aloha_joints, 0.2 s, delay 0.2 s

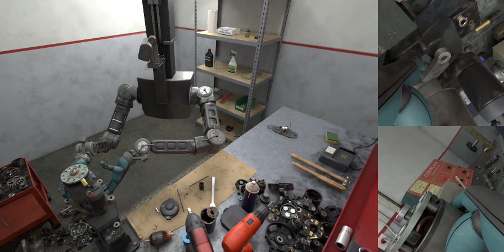R joints 31 17 -12 99 30 -35 86, 710 -152 1185, 55 84 0, 84 -55 -1, 87, tips 10 -1 125, 19 106 124, 3 96 126, -13 98 122. L joints 70 19 -72 92 27 -43 -134, 673 -108 1160, 75 -59 29, -23 18 96, 96, tips 15 36 106, 21 -132 105, 4 -133 107, -12 -132 104. Torso joints 373. Base. Camera 1123 343 1768, -82 -15 -56, -16 99 -2
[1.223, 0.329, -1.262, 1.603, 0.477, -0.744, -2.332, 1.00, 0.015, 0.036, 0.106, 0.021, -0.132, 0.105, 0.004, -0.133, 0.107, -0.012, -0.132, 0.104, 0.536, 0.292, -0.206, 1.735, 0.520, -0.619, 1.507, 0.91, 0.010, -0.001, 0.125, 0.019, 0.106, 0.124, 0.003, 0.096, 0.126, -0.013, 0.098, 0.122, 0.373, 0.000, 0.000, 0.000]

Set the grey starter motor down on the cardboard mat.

[1.297, 0.309, -1.230, 1.586, 0.520, -0.752, -2.344, 1.00, 0.015, 0.036, 0.107, 0.021, -0.115, 0.116, 0.004, -0.117, 0.114, -0.012, -0.125, 0.108, 0.616, 0.284, -0.193, 1.757, 0.512, -0.713, 1.528, 0.75, 0.015, 0.034, 0.125, 0.020, 0.083, 0.129, 0.004, 0.082, 0.125, -0.012, 0.093, 0.123, 0.374, 0.000, 0.000, 0.000]
